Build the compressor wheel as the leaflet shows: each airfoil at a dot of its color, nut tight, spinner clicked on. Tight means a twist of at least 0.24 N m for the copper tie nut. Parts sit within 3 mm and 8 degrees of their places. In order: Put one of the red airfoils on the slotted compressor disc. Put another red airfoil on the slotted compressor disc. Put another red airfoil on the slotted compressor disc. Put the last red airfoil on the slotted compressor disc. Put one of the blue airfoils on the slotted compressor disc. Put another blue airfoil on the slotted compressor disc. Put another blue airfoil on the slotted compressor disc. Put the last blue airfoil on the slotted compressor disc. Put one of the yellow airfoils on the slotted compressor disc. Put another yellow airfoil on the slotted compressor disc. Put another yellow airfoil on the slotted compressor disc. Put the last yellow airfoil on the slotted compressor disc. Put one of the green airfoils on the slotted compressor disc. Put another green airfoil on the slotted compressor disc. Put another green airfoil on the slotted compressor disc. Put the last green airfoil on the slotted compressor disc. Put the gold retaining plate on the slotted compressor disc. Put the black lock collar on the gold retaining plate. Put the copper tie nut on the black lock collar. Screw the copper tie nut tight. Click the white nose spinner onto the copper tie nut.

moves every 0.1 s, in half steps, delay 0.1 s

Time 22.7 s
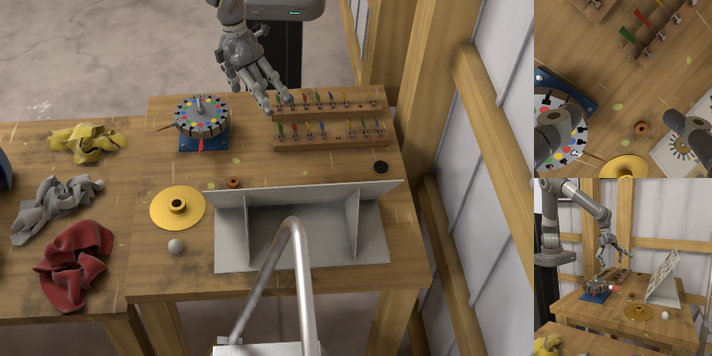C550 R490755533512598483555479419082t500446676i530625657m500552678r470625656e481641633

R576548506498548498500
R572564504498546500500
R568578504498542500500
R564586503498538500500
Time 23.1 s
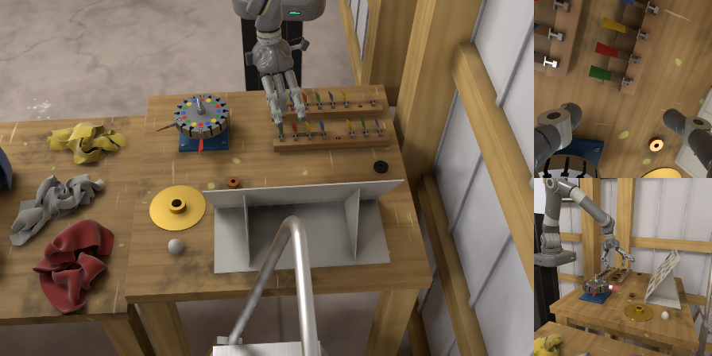C550 R507767534505598479521478405082t500446676i530625657m500552678r470625656e488643626

R548580504498530500500
R528564502498518500500
R512542503
R502518500
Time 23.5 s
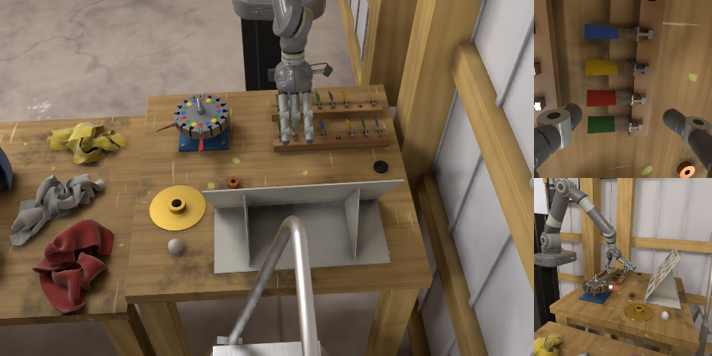C550 R516783535501597478502478403082t500446676i530625657m500552678r470625656e494647617

R500504500
hold
hold
R500518500500502502500
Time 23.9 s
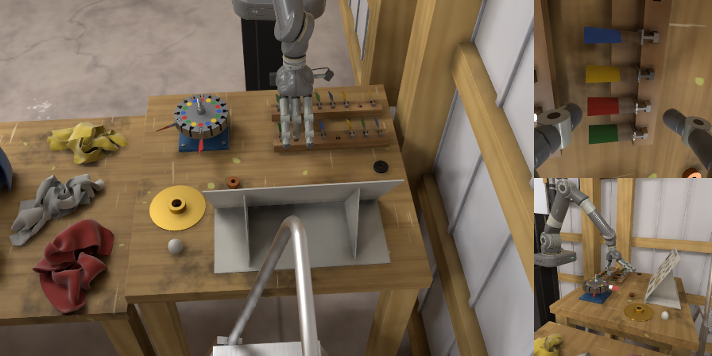C550 R516785535501597477503477403082t500446676i530625657m500552678r470625656e494647617

R500534500t500504500m500496500
R500528498t500505500m500495500
R500512500t500505500m500495500
Rt500505500m500495500
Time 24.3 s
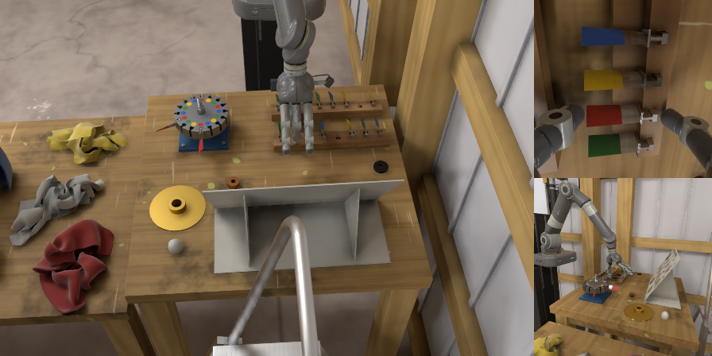C550 R516790535500597477502477403075t500450676i530625657m500548678r470625656e495649613

Rt500505500m500495500
Rt500505500m500501500
Rt500501500m500497500r500499501
Rt500505500i500496504m500490499r500495504
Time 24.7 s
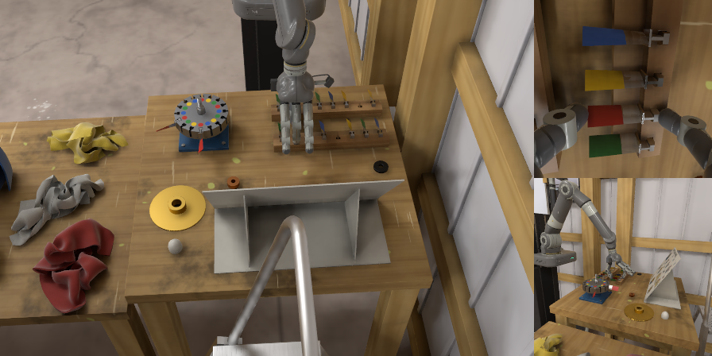C550 R516790535500597477502477403071t500453676i530625657m500548678r470625656e495649614

Rt500509498i500493506m500482497r500493506
Rt500512498i500493506m500480496r500493506
Rt500513498i500492506m500480497r500492506
Ri500492506r500492506
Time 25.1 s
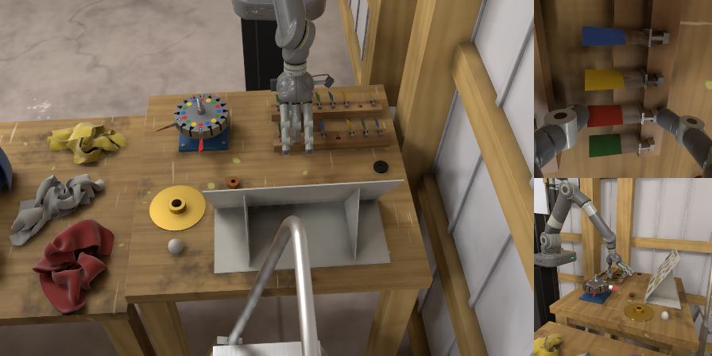C550 R516790535500597477502477403068t500453676i530617663m500545678r470617663e495649614

Ri500492506r500492506
R500500500i500492505r500492505
R500496498506502502500i500492505r500492505
R502490496514502505500i500492505r500492505
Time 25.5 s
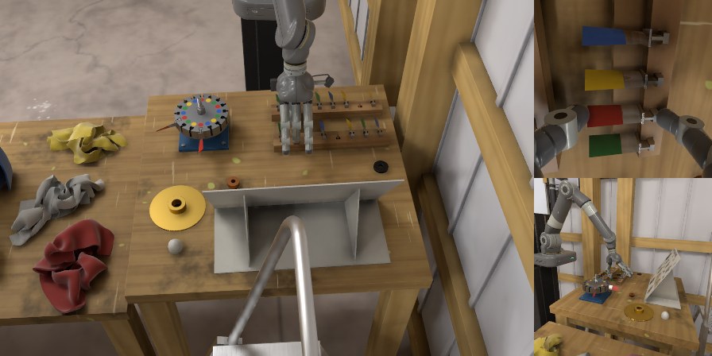C550 R516789535499598479501479402067t500454676i530607670m500545678r470607670e496649613

R502486496510500505500i500492505r500492505
R500486498i500493504r500492504
R498480500
R498472500
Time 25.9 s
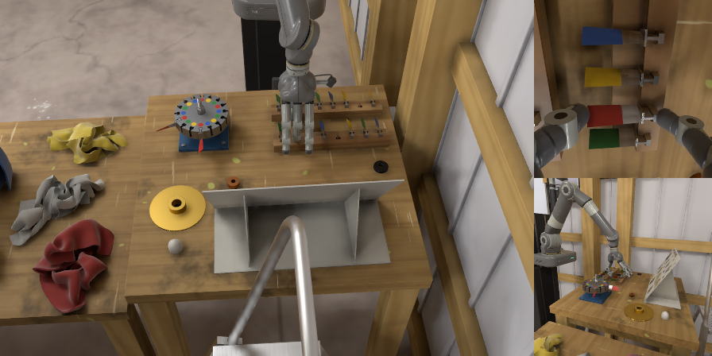C550 R516786534497598483502483401067t500453676i530599675m500545678r470598675e496649613

R496454502500504500500i500498500r500497501
R487436507502510500500
R465426515500528500500i500498501
R440428523500548500500i500497501
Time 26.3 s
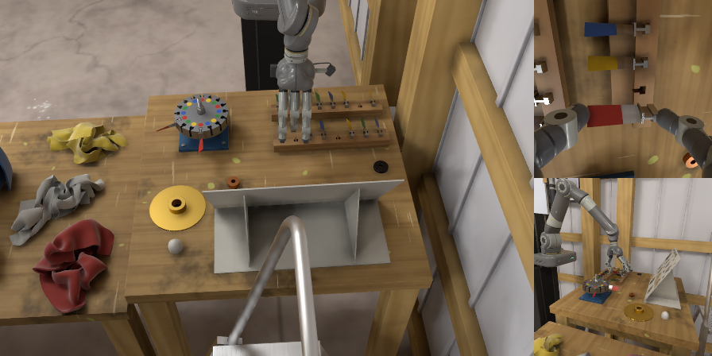C550 R512773536495598483491483402067t500453676i530597675m500545678r470595676e496644623

R419446531502566500500
R403468536502578500500
R397488538502582500500
R396498540500582500500
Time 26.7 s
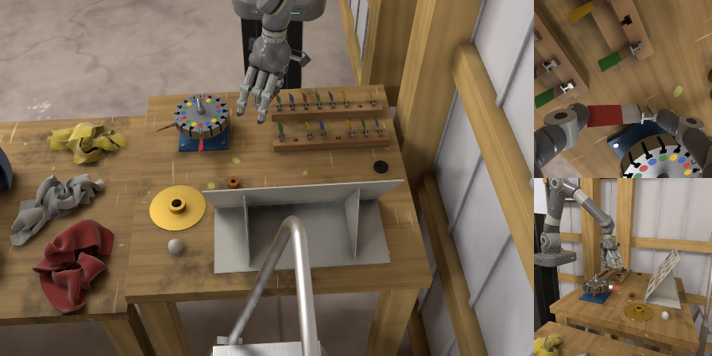C550 R492765544488599488440483422067t500453676i530594676m500545678r470595676e495640632

R405506536500576502500
R419510531502564502500
R448520520502540502500
R475528508502518502500e487506483
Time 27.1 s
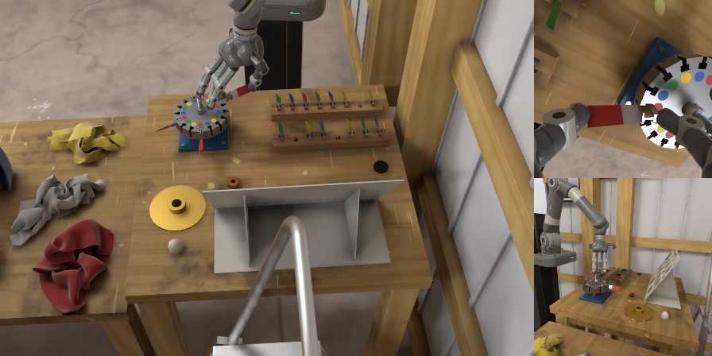C550 R474768551484599496410483459067t500454676i530594676m500545678r470595676e493640633

R494520501500506500500
hold
hold
hold
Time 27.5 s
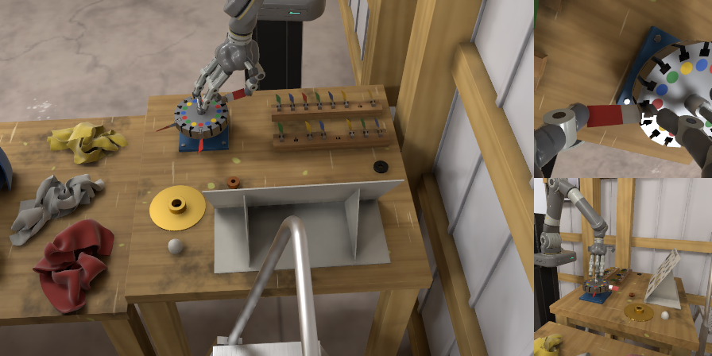C550 R474770551484599496410484460067t500453676i530594676m500545678r470595676e492640631

R500510502500498502500
R500520504500498504500
R502522502
R500518500
